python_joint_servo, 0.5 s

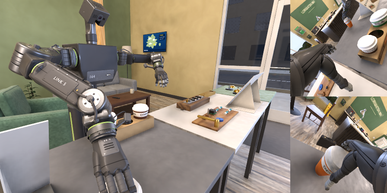R joints 91 42 -118 60 59 -38 68, 709 -388 111, 15 -6 -99, 91 -38 16, 81, tips 13 -24 95, 18 104 94, 3 106 94, -11 105 93, -24 101 75. L joints 78 79 -78 136 75 -48 20, 427 189 217, 11 -9 -99, -74 66 -14, 81, tips 13 22 97, 18 -101 97, 3 -101 98, -10 -101 95, -23 -98 78. Torso joints 742. Base. Camera 900 -551 387, -60 76 -26, 79 62 0
right.servo_j([1.596, 0.729, -2.052, 1.046, 1.028, -0.659, 1.183])
right.gripper.move(0.081)
right.move_thumb(0.013, -0.024, 0.095)
right.move_index(0.018, 0.104, 0.094)
right.move_middle(0.003, 0.106, 0.094)
right.move_ring(-0.011, 0.105, 0.093)
right.move_little(-0.024, 0.101, 0.075)
left.servo_j([1.361, 1.374, -1.358, 2.366, 1.302, -0.846, 0.345])
left.gripper.move(0.081)
left.move_thumb(0.013, 0.022, 0.097)
left.move_index(0.018, -0.101, 0.097)
left.move_middle(0.003, -0.101, 0.098)
left.move_ring(-0.010, -0.101, 0.095)
left.move_little(-0.023, -0.098, 0.078)
torso.move(0.742)
base.move(0.000, 0.000, 0.000)

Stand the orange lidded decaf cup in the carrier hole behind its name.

right.servo_j([1.581, 0.722, -2.050, 1.032, 1.020, -0.648, 1.190])
right.move_thumb(0.013, -0.022, 0.097)
right.move_index(0.018, 0.103, 0.095)
right.move_middle(0.003, 0.104, 0.095)
right.move_ring(-0.011, 0.103, 0.094)
right.move_little(-0.024, 0.100, 0.076)
left.move_thumb(0.013, 0.021, 0.097)
left.move_ring(-0.011, -0.102, 0.095)
